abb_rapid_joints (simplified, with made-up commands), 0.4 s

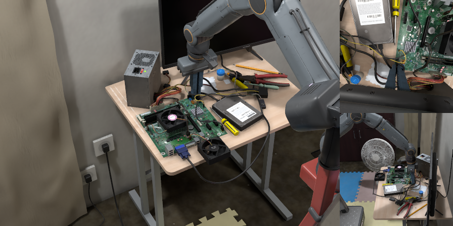R joints -5 46 90 -2 38 10, 772 44 26, 9 0 -100, 6 100 1, 6. Torso joints 456. Camera -564 814 1312, 67 -33 -67, -48 -88 -4
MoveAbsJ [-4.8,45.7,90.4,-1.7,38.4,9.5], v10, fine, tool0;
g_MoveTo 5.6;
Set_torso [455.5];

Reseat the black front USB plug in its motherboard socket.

MoveAbsJ [-4.9,46.3,90.1,-1.6,38.7,9.1], v10, fine, tool0;
g_MoveTo 20.6;
